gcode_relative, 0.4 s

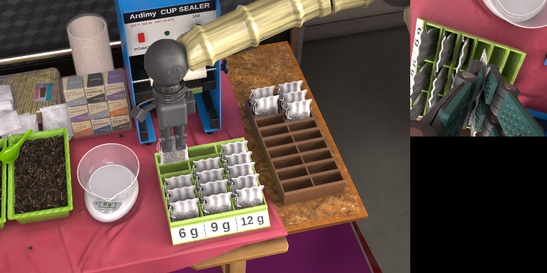R 784 -163 177, 1 -1 -100, 66 -75 1, 5. Base. Camera 235 640 1274, 34 -58 -74, -87 -48 -2

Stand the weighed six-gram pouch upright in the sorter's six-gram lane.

G91 G1 X2.1 Y-0.7 Z-25.7 A0.0 B0.0 C0.0 S3.7
